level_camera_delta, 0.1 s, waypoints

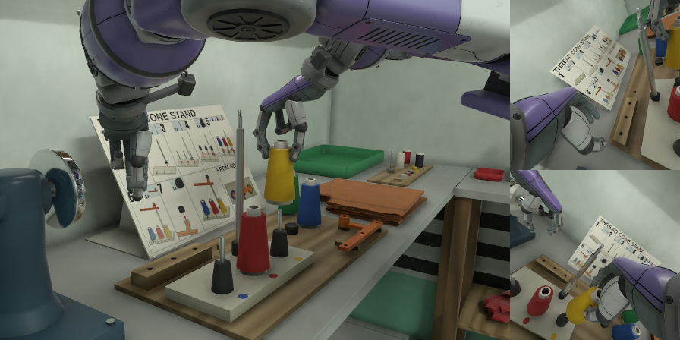R 47 142 798, -1 100 1, -83 -1 56, 35, tips 15 21 124, 24 71 126, 6 71 125, -10 42 56. L -178 179 684, 0 100 0, 26 0 -96, 35, tips 15 -22 124, 24 -72 125, 6 -72 125, -10 -40 66. Base. Camera 360, 0 21 98, 100 -1 0

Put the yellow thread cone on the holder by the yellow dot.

R501504496500501500486t501511498i500494499m500495498r500499501 L500501500501500500500t500500500i500500500m500500500r500500501 B500500500
